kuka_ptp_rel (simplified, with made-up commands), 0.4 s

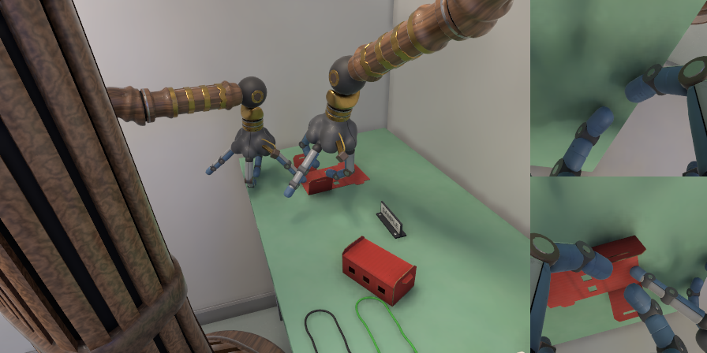R joints 64 59 -135 101 50 -44 -19, 466 -178 79, 6 30 -95, 17 94 30, 25, tips 0 -22 163, 145 0 159, 0 22 163, -145 0 159. L joints -15 -1 -16 83 -5 -87 54, 444 44 10, -4 12 -99, -93 -38 -1, 25, tips 0 23 163, 149 0 155, 0 -22 163, -146 0 157. Torso joints 709. Base. Camera -263 -547 576, 68 52 -52, 54 -83 -13

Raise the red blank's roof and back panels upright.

R: PTP_REL {A1 -7.77, A2 5.63, A3 0.80, A4 -4.12, A5 10.34, A6 -0.22, A7 -16.14}
R: GRIP(25.1)
L: PTP_REL {A1 0.00, A2 -0.14, A3 -0.01, A4 0.40, A5 -0.06, A6 -0.24, A7 -0.01}
L: GRIP(25.2)
L: SET_index({index_x -3.8, index_y 0.1, index_z 2.7})
SET_torso({t1 -1.5})
